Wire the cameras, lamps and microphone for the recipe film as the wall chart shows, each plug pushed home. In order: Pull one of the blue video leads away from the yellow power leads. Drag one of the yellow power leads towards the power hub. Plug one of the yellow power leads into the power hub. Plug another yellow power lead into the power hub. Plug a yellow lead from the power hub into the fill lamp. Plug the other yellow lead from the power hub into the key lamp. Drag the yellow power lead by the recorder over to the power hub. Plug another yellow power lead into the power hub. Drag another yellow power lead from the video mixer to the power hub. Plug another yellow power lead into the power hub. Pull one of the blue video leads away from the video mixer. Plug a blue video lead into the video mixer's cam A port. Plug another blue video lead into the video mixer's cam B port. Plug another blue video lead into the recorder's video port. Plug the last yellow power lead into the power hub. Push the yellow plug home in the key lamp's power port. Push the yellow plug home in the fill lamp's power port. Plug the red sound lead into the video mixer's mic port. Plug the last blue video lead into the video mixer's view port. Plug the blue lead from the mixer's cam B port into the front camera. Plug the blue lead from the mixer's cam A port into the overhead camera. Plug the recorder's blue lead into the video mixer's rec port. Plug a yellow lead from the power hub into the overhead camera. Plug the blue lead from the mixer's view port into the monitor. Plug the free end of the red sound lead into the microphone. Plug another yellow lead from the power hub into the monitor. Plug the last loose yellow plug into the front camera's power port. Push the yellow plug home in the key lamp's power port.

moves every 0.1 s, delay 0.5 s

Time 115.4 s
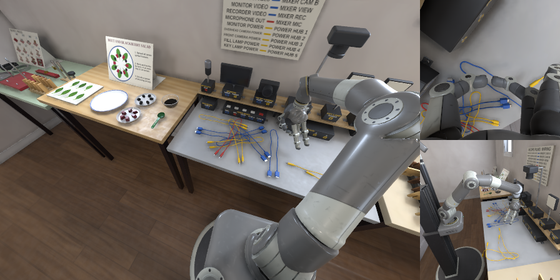C552 R611660391503600494542494409008t500483657i530621660m500514659r470624658e596555304 E516552

R519500460499456500500e503491462
R519500461499457500500e503493462
R519500462500458500500e504495462
R518500463500460500500e505498462
R518500464500461500500e505501463
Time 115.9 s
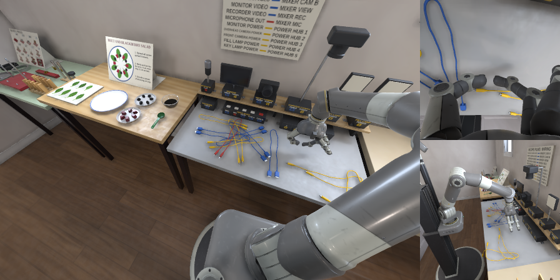C552 R623660367508600499597492479012t500481658i530625657m500517660r470625657e600546282 E516552

R518500465500462500500e506504463
R517500466500462500500e508506463
R516500467500463500500e510509463
R517500468500464500500e513515461
R517501468500464500500e512518462
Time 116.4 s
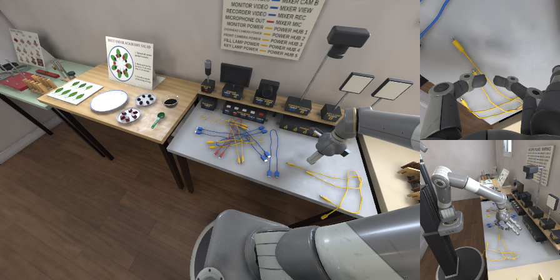C552 R633660346508600506581490558012t500481658i530625656m500517660r470625657e601542260 E516552

R517501468500464500500e509517467
R516500469500465500500e507515470
R515500469500465500500e506515474
R514500472500468500500e505513479
R512500478500474500500e504510486
